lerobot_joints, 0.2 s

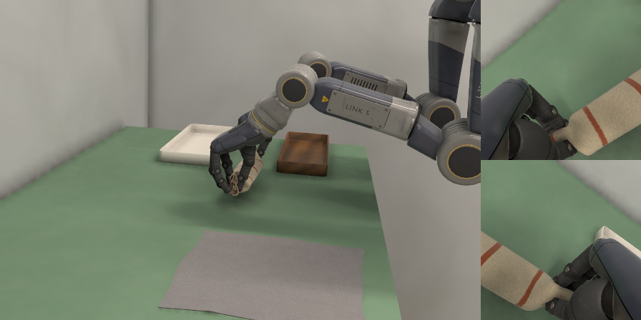R joints -6 6 -8 98 -6 -66 18, 493 -112 834, 3 9 -100, 100 -3 3, 0, tips 17 36 125, 23 52 126, 4 51 126, -13 47 122, -28 49 109. L joints -52 15 45 93 -5 -65 -2, 509 81 832, 1 -9 -100, -99 14 -2, 2, tips 16 -34 126, 22 -49 125, 5 -52 126, -12 -47 122, -27 -49 109. Torso joints 622. Base. Camera 363 1134 1176, 12 -96 -27, -99 -14 5
{"right_j1.pos": -6.2, "right_j2.pos": 6.4, "right_j3.pos": -7.8, "right_j4.pos": 98.2, "right_j5.pos": -5.6, "right_j6.pos": -66.0, "right_j7.pos": 18.0, "right_grip.pos": 0, "right_thumb_x.pos": 16.6, "right_thumb_y.pos": 36.4, "right_thumb_z.pos": 125.1, "right_index_x.pos": 22.8, "right_index_y.pos": 51.9, "right_index_z.pos": 126.2, "right_middle_x.pos": 3.6, "right_middle_y.pos": 51.5, "right_middle_z.pos": 125.6, "right_ring_x.pos": -12.6, "right_ring_y.pos": 47.2, "right_ring_z.pos": 121.7, "right_little_x.pos": -27.7, "right_little_y.pos": 48.7, "right_little_z.pos": 109.2, "left_j1.pos": -51.9, "left_j2.pos": 14.7, "left_j3.pos": 45.2, "left_j4.pos": 92.8, "left_j5.pos": -4.5, "left_j6.pos": -64.9, "left_j7.pos": -1.9, "left_grip.pos": 2, "left_thumb_x.pos": 16.1, "left_thumb_y.pos": -33.6, "left_thumb_z.pos": 125.6, "left_index_x.pos": 22.1, "left_index_y.pos": -49.2, "left_index_z.pos": 125.2, "left_middle_x.pos": 4.5, "left_middle_y.pos": -51.7, "left_middle_z.pos": 125.7, "left_ring_x.pos": -12.4, "left_ring_y.pos": -47.3, "left_ring_z.pos": 121.6, "left_little_x.pos": -27.4, "left_little_y.pos": -48.7, "left_little_z.pos": 109.1, "t1.pos": 621.8, "forward.pos": 0.0, "left.pos": 0.0, "turn_left.pos": 0.0}

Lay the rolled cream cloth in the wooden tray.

{"right_j1.pos": -6.2, "right_j2.pos": 6.8, "right_j3.pos": -7.8, "right_j4.pos": 99.1, "right_j5.pos": -5.5, "right_j6.pos": -67.3, "right_j7.pos": 17.9, "right_grip.pos": 0, "right_thumb_x.pos": 16.8, "right_thumb_y.pos": 53.8, "right_thumb_z.pos": 118.8, "right_index_x.pos": 20.4, "right_index_y.pos": 39.8, "right_index_z.pos": 122.1, "right_middle_x.pos": 4.3, "right_middle_y.pos": 46.5, "right_middle_z.pos": 123.3, "right_ring_x.pos": -12.5, "right_ring_y.pos": 47.7, "right_ring_z.pos": 121.7, "right_little_x.pos": -27.6, "right_little_y.pos": 48.7, "right_little_z.pos": 109.2, "left_j1.pos": -51.6, "left_j2.pos": 15.2, "left_j3.pos": 45.1, "left_j4.pos": 93.7, "left_j5.pos": -4.7, "left_j6.pos": -66.2, "left_j7.pos": -2.2, "left_grip.pos": 0, "left_thumb_x.pos": 16.7, "left_thumb_y.pos": -54.1, "left_thumb_z.pos": 118.6, "left_index_x.pos": 20.3, "left_index_y.pos": -39.8, "left_index_z.pos": 121.4, "left_middle_x.pos": 4.6, "left_middle_y.pos": -47.6, "left_middle_z.pos": 122.6, "left_ring_x.pos": -12.4, "left_ring_y.pos": -47.3, "left_ring_z.pos": 121.6, "left_little_x.pos": -27.3, "left_little_y.pos": -48.7, "left_little_z.pos": 109.1, "t1.pos": 621.9, "forward.pos": 0.1, "left.pos": 0.0, "turn_left.pos": 0.0}
